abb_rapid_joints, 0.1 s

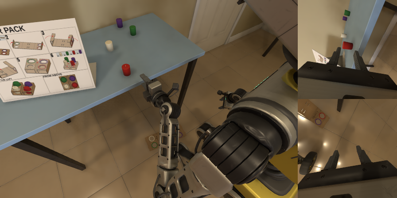R joints -32 18 2 98 7 -51 148, 229 -350 462, 27 -14 -95, 58 -77 28, 55. L joints -5 28 -25 135 -24 -48 133, 457 163 854, 98 -10 -15, -15 1 -99, 41. Torso joints 292. Base. Camera 87 394 1336, 47 -32 -82, -59 -81 -2
T_ROB_R: MoveAbsJ [-32.0,18.3,2.0,97.6,7.1,-50.5,148.4], vmax, fine, tool0;
T_ROB_R: g_MoveTo 55.0;
T_ROB_L: MoveAbsJ [-4.8,27.6,-24.6,135.2,-23.5,-48.5,133.4], vmax, fine, tool0;
T_ROB_L: g_MoveTo 40.6;
Set_torso [291.7];
Set_base [0.0,0.0,0.0];

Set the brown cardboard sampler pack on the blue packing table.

T_ROB_R: MoveAbsJ [-30.1,18.5,1.1,87.5,13.1,-49.5,147.7], vmax, fine, tool0;
T_ROB_L: MoveAbsJ [-4.7,27.6,-24.6,135.2,-23.5,-48.6,133.4], vmax, fine, tool0;
